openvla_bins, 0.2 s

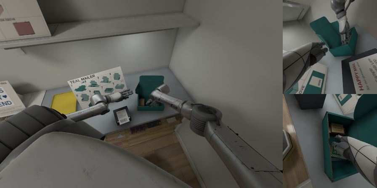R 139 119 897, 37 74 56, -70 -17 69, 40, tips 30 105 101, 29 155 104, 5 167 108, -19 153 109. L -153 67 875, 26 41 87, -73 68 -10, 38, tips 30 -105 101, 29 -155 105, 5 -162 115, -19 -156 105. Base. Head 28 52. Camera 818, 0 -62 -79

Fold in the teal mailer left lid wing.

129 128 128 128 128 129 61 128 128 128 128 128 128 128 128 128 128 128 128 139 117 136 128 128 128 92 128 128 128 128 128 128 128 128 128 128 128 128 128 128 128 128 128
